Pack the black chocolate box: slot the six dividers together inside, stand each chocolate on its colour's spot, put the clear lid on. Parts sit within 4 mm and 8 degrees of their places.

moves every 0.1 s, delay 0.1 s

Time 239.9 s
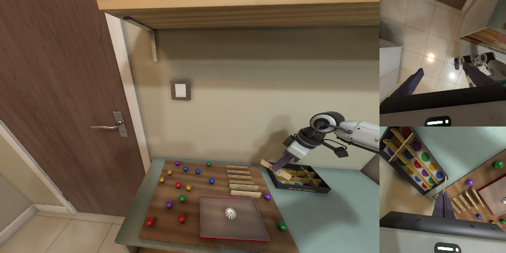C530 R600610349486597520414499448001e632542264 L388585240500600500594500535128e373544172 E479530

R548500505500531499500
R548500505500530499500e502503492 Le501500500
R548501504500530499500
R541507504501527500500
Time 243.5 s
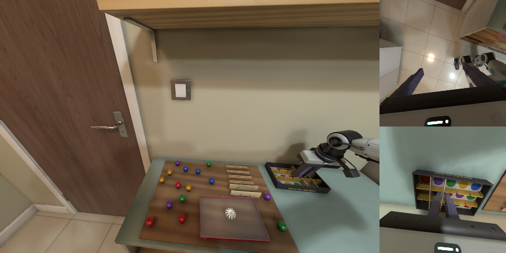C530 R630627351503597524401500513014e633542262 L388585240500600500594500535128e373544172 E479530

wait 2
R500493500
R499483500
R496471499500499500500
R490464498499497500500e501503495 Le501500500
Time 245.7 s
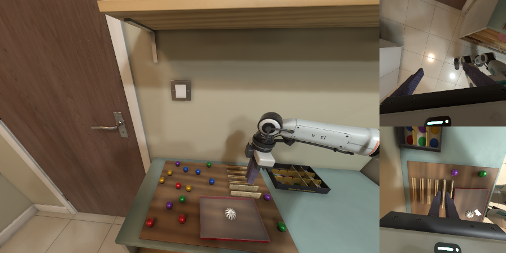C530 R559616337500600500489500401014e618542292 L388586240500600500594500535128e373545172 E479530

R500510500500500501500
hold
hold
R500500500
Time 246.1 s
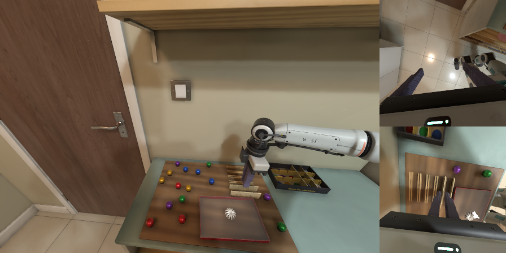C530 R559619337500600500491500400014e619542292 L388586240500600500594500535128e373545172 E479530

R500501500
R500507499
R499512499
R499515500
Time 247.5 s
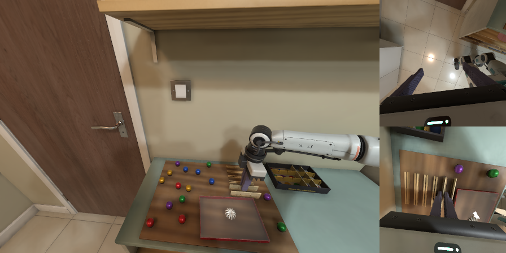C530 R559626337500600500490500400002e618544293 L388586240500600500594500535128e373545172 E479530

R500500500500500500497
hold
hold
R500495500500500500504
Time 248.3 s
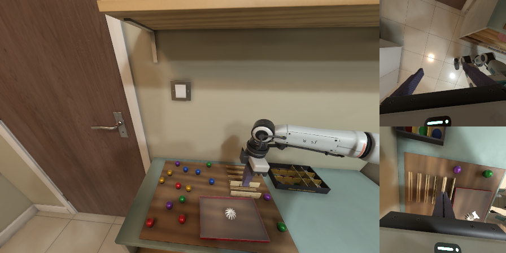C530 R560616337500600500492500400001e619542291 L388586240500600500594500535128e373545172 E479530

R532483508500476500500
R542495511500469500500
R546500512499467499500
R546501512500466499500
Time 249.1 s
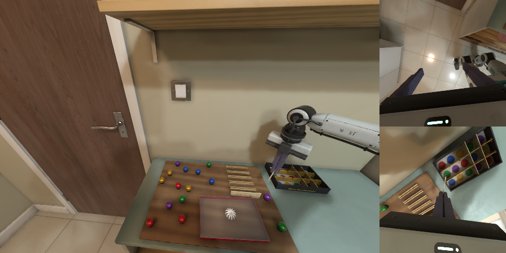C530 R597612346500600499576500435001e627542278 L388586240500600500594500535128e373545172 E479530

R546500512501466499500
R544503511500467499500
R539508510500470499500
R528513508501478500500
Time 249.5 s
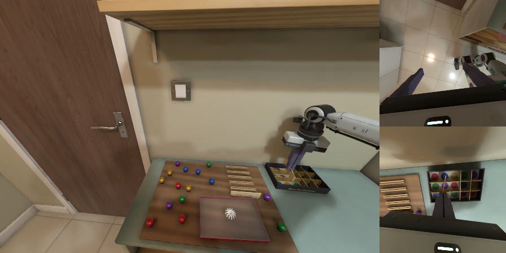C530 R616613351500600499598500478001e628542277 L388586240500600500594500535128e373545172 E479530

R513517504
R503515501500498499500
R500507500
hold
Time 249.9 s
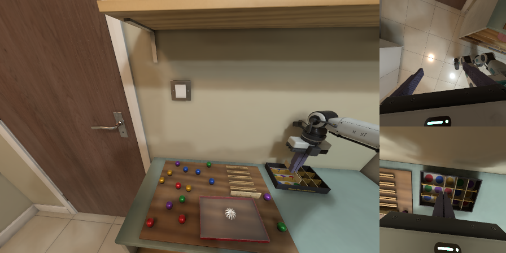C530 R620619352500600500599500487001e627543278 L388586240500600500594500535128e373545172 E479530

hold
R500499500501500500500
R500498499502500500500
hold
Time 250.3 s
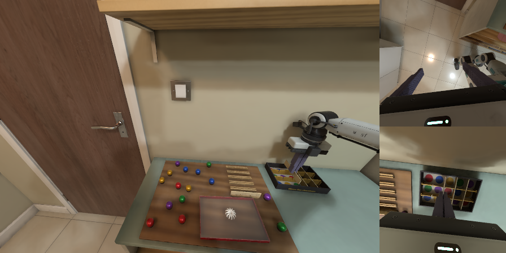C530 R620618352500600501599500487001e628542276 L388586240500600500594500535128e373545172 E479530

hold
hold
hold
R501502501
R501504501
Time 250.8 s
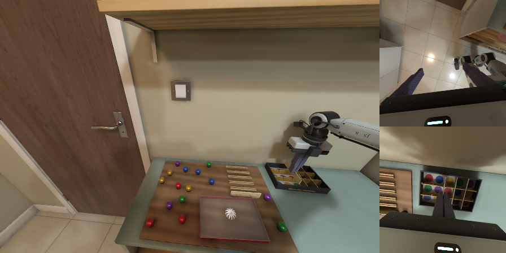C530 R620618352500600502599500487001e628542276 L388586240500600500594500535128e373545172 E479530

R501505501
R500505500
R500506500
R500506500
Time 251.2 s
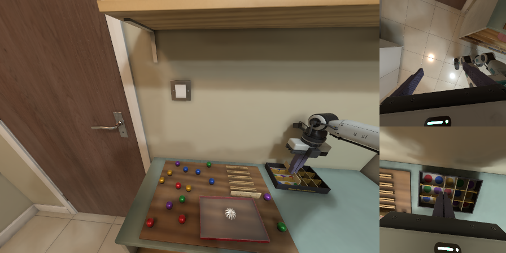C530 R620621352500600502599500487001e628543277 L388586240500600500594500535128e373545172 E479530

R500505500
R500505500
R500505500
R500506500
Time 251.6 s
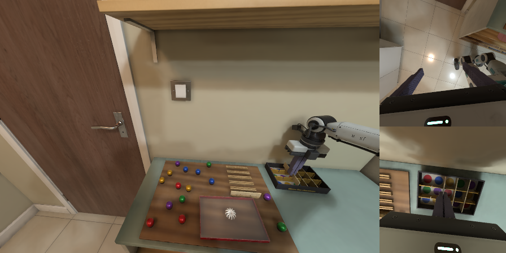C530 R620623352500600501599500487001e628543277 L388586240500600500594500535128e373545172 E479530

R500506500
R500505500
R500505500
R500505500
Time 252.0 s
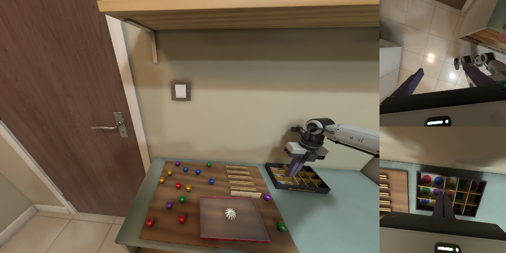C530 R620626352500600502599500487001e627543278 L388586240500600500594500535128e373545172 E479530

R500505500
R500505500
hold
R500502500
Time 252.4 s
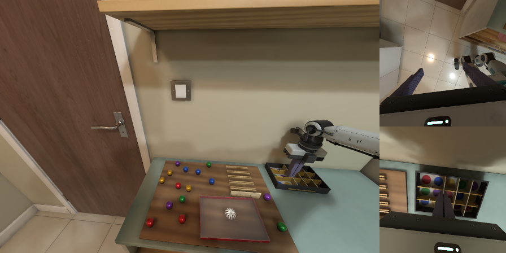C530 R620627352500600501599500487001e627543278 L388586240500600500594500535128e373545172 E479530

hold
hold
R500500500
hold
hold
hold
R500500500500500500513
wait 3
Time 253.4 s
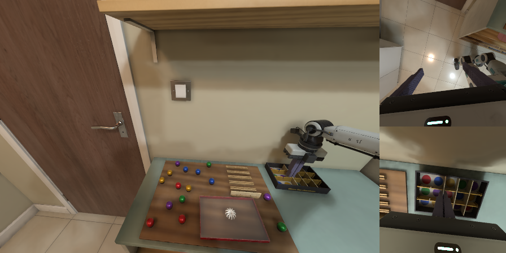C530 R620627352500600501599500487001e627543278 L388586240500600500594500535128e373545172 E479530

hold
hold
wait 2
R500493500
R499484500501500499500
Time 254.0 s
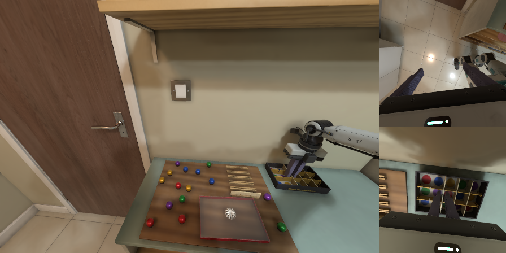C530 R620627352500600501599500487014e627543278 L388586240500600500594500535128e373545172 E479530

R495472498501502499500
R488465495500507500500
R475474490499518501500
R463489486499528500500
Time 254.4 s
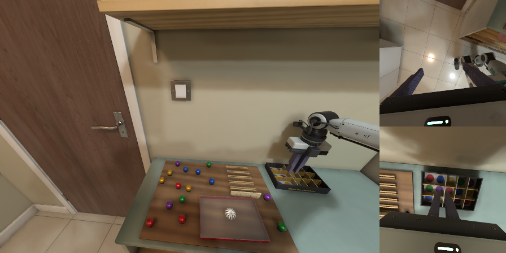C530 R616614351501600502598500478014e629542275 L388586240500600500594500535128e373545172 E479530

R456497484499532500500
R454500482499533501500
R453501482500534501500
R453500482500534501500
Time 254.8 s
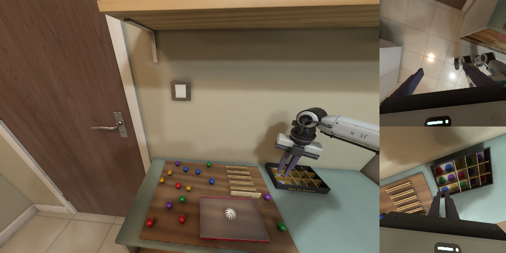C530 R597613343502600501576499435014e629542275 L388586240500600500594500535128e373545172 E479530

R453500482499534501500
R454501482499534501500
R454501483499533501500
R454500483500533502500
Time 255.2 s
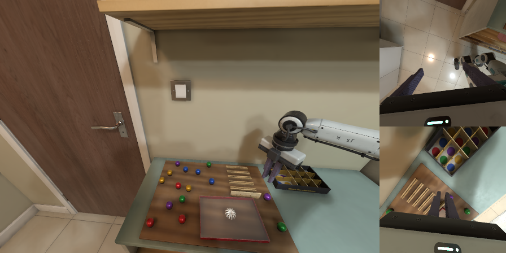C530 R576613336502600500535500406014e626543281 L388586240500600500594500535128e373545172 E479530

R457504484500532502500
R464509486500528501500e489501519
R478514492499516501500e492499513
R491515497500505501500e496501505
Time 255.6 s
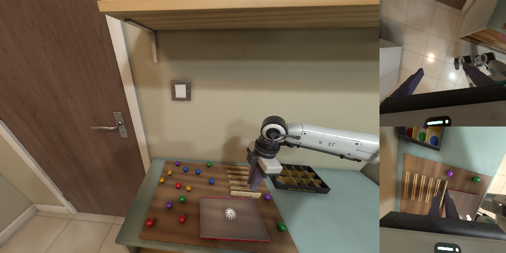C530 R559616329501600500493500400014e621544289 L388586240500600500594500535128e373545172 E479530

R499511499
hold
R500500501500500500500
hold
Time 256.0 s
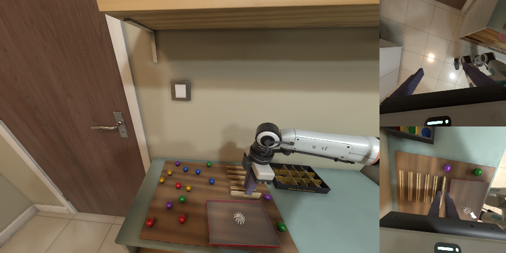C530 R558619329500600500491500400014e621544289 L388586240500600500594500535128e373545172 E479530

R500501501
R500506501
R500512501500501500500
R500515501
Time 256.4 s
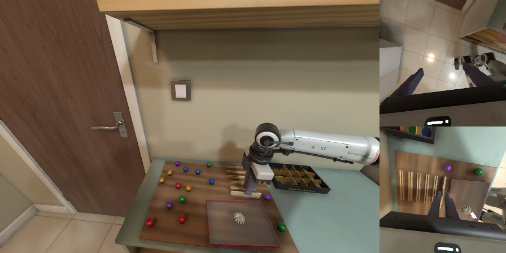C530 R558621329500600500491500400014e621545289 L388586240500600500594500535128e373545172 E479530

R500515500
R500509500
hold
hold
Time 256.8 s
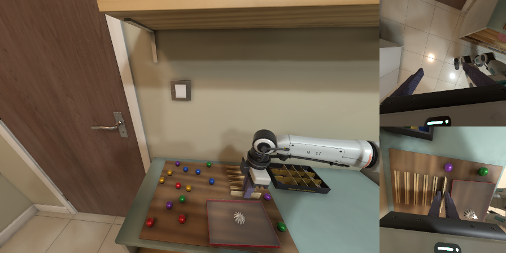C530 R558626329500600500490500401014e620545290 L388586240500600500594500535128e373545172 E479530

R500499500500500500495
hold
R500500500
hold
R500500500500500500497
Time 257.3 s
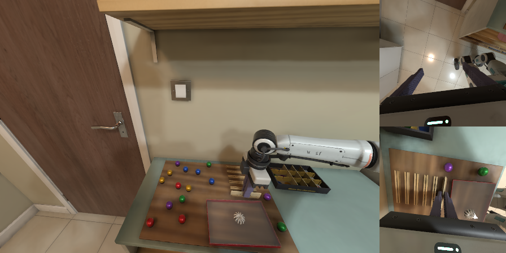C530 R558626329500600500490500401009e620545290 L388586240500600500594500535128e373545172 E479530

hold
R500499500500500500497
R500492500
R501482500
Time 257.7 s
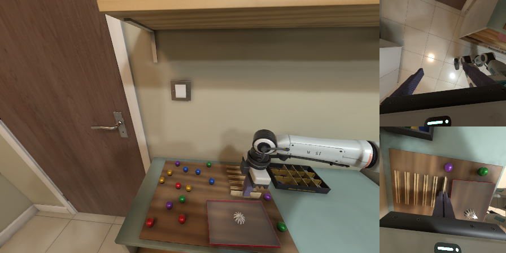C530 R558625329500600500490500401001e620545290 L388586240500600500594500535128e373545172 E479530

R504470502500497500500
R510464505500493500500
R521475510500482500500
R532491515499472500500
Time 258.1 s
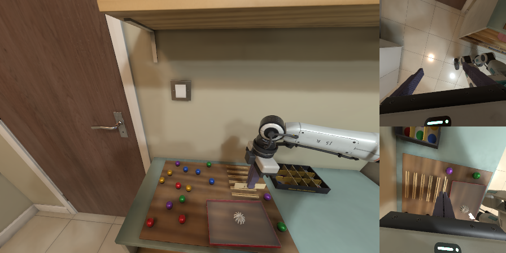C530 R563612332500600500504500400001e623543286 L388586240500600500594500535128e373545172 E479530

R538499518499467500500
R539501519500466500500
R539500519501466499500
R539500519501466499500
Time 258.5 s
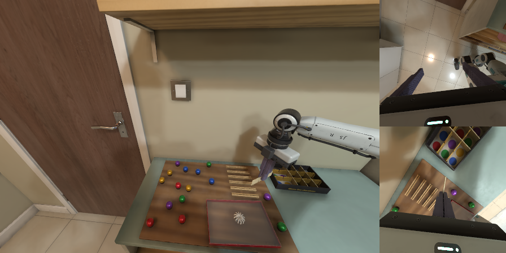C530 R580612340500600500552500414001e626542281 L388586240500600500594500535128e373545172 E479530

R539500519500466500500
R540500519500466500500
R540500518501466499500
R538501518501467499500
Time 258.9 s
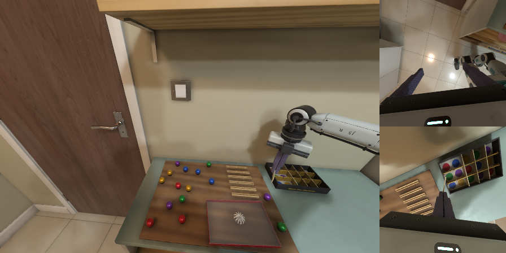C530 R598612348500600500587500451001e627542279 L388586240500600500594500535128e373545172 E479530

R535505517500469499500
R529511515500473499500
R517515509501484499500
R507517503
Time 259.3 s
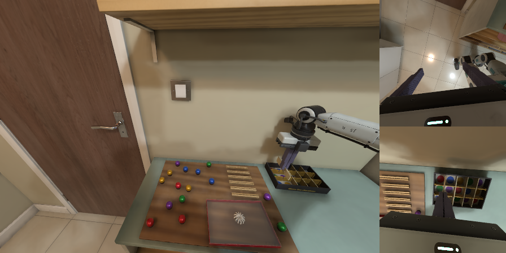C530 R610616354500600500599500486001e626543280 L388586240500600500594500535128e373545172 E479530

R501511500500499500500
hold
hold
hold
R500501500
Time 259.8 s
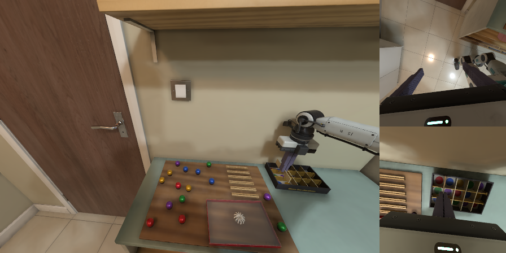C530 R610619354500600500599500487001e626543281 L388586240500600500594500535128e373545172 E479530

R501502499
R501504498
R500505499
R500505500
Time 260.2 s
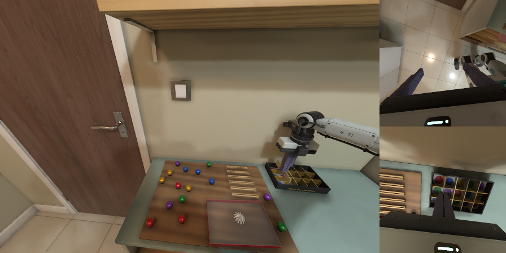C530 R610620353500600500599500487001e626543280 L388586240500600500594500535128e373545172 E479530

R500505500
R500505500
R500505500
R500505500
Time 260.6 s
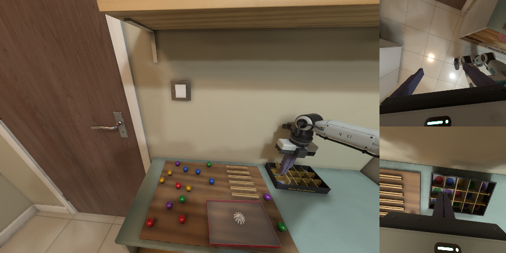C530 R610623353500600500599500487001e626544281 L388586240500600500594500535128e373545172 E479530

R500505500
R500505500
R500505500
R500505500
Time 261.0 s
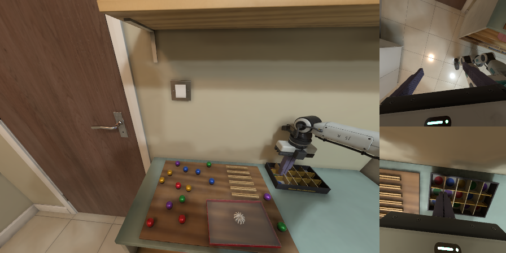C530 R610625353500600500599500487001e626544281 L388586240500600500594500535128e373545172 E479530

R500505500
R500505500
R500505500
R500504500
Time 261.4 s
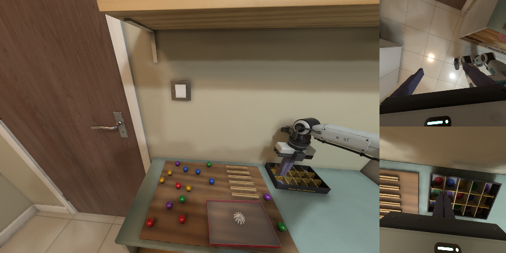C530 R610627353500600500599500487001e626544281 L388586240500600500594500535128e373545172 E479530

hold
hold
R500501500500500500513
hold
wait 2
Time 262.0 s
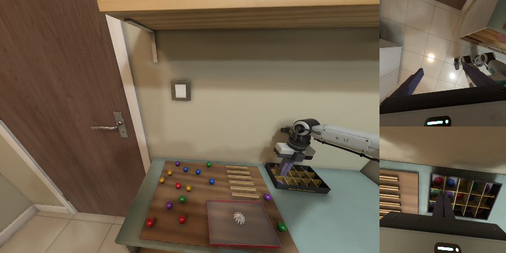C530 R610627353500600500599500487001e626544281 L388586240500600500594500535128e373545172 E479530

hold
R500500500
hold
hold
R500492500500500500516
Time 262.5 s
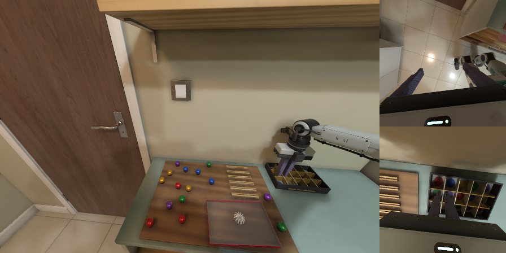C530 R610627353500600500599500487014e626544281 L388586240500600500594500535128e373545172 E479530

R499481500
R494468499
R485462499
R469473497
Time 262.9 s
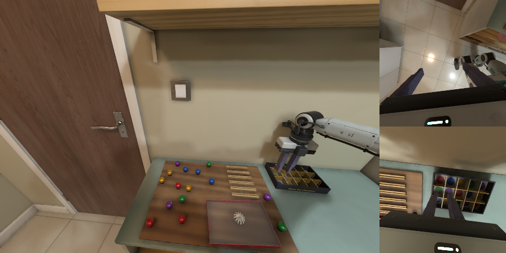C530 R607615353500600500599500487030e626543280 L388586240500600500594500535128e373545172 E479530

R454489495
R447498495e492498515 Le499500500
R446500495
R445500495
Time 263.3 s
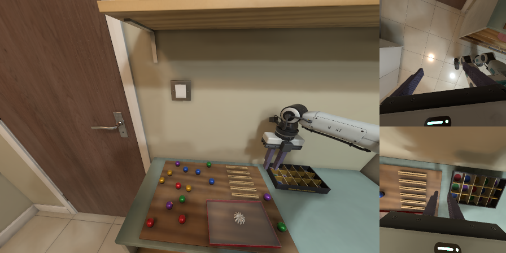C530 R585612351501600500599499487030e623543286 L388586240500600500594500535128e373545172 E479530

R446501494
R446500494
R446500494
R446500495e476500526
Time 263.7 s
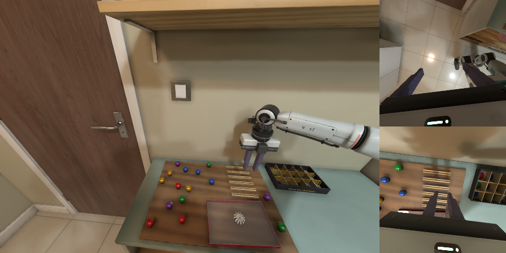C530 R561612349501600500599499487030e615544296 L388586240500600500594500535128e373545172 E479530

R446500495e474497526
R446500495e471500525
R447501495e467504525
R451506495e467505522
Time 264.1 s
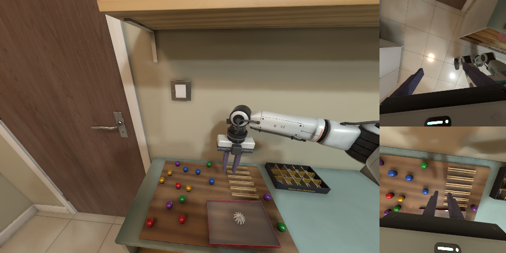C530 R537612347501600500599499487030e602544308 L388586240500600500594500535128e373545172 E479530

R457512495e470504518
R474516497
R491517500
R500511500
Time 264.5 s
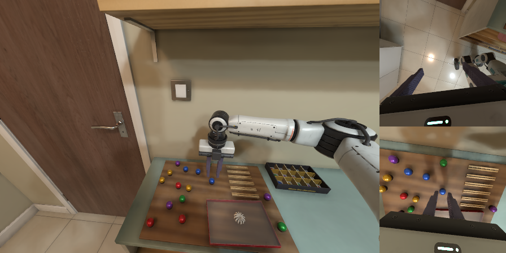C530 R525618346501600500599499487030e593546314 L388586240500600500594500535128e373545172 E479530

R501504500
hold
hold
R500505499
R500510499
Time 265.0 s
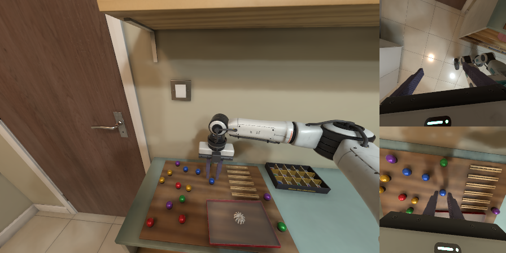C530 R525620346500600500599500487030e593547313 L388586240500600500594500535128e373545172 E479530

R500512499
R500510500
R500506500
hold
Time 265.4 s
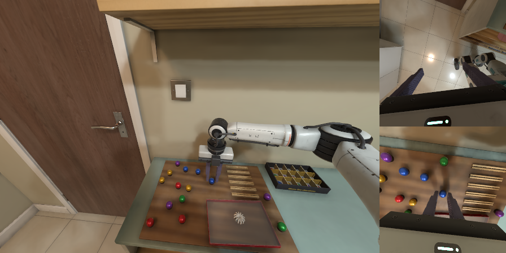C530 R525624345500600500599500487030e593549313 L388586240500600500594500535128e373545172 E479530

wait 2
R500500500500500500497
hold
R500500500500500500496
hold
R500500500500500500497
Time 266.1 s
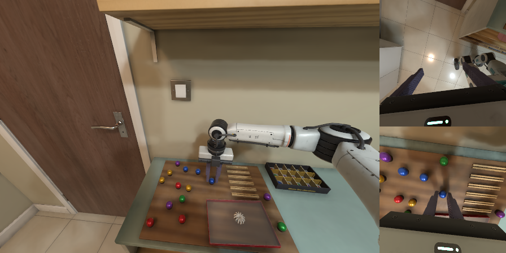C530 R525625345500600500599500487026e593549313 L388586240500600500594500535128e373545172 E479530

hold
R500500500500500500497
hold
hold
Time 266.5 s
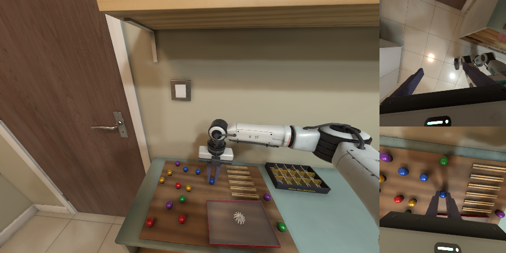C530 R525625345500600500599500487021e593549313 L388586240500600500594500535128e373545172 E479530

hold
R500496500
R500489500
R503477500
R507465500
R518466500500501500500
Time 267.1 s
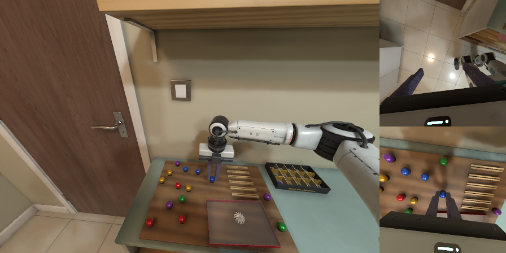C530 R526617345500600500599500487021e595545313 L388586240500600500594500535128e373545172 E479530

R535480500500504500500
R548492500500505500500
R551497500500505500500
R551500499499505499500
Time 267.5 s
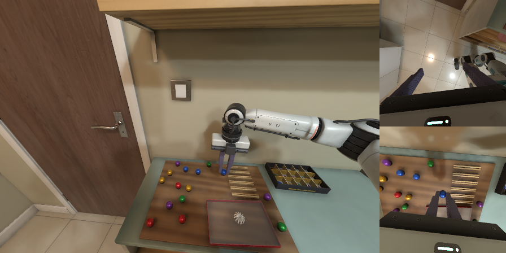C530 R543609345500600501598501481021e608543303 L388586240500600500594500535128e373545172 E479530

R551501499499505499500
R551501500500505499500
R551500500500505500500
R551500500500505500500
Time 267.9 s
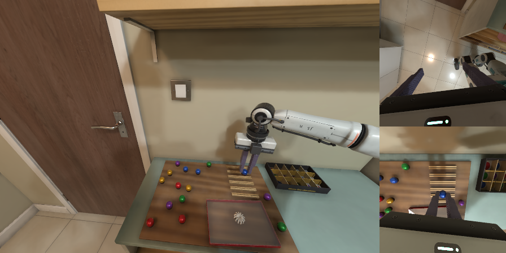C530 R565609345500600500597500474021e620543290 L388586240500600500594500535128e373545172 E479530

R551500500500505499500
R551500500500505499500
R551500500500505500500
R548504499500504500500
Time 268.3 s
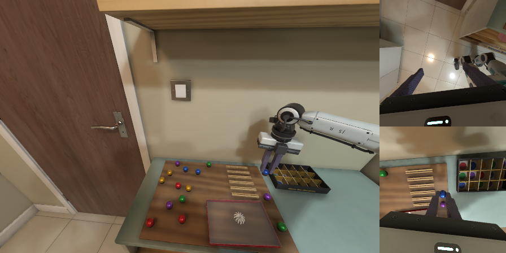C530 R588609344500600500594500467021e627542278 L388586240500600500594500535128e373545172 E479530

R543511499500504499500
R531516500500503499500
R514517500
R502513500
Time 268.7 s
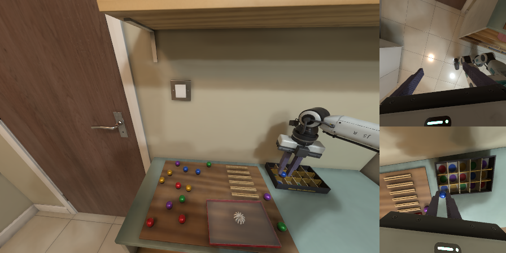C530 R604614344500600500592500462021e629542273 L388586240500600500594500535128e373545172 E479530

R499506500
hold
R500500500
hold
R500503500
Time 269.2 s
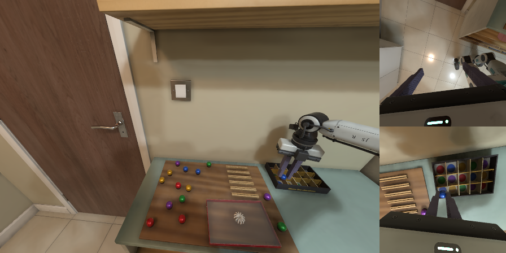C530 R604617344500600500593500462021e629542274 L388586240500600500594500535128e373545172 E479530

R500508500
R500512500
R500513500
R500510500
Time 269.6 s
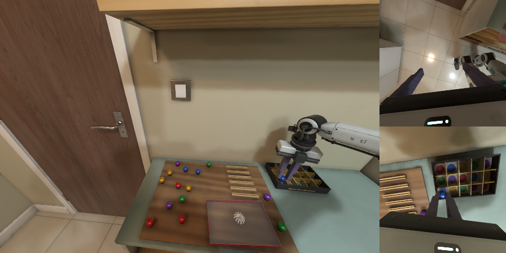C530 R604621344500600500592500462021e629542274 L388586240500600500594500535128e373545172 E479530

hold
R500501500
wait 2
R500500500500501500509
hold
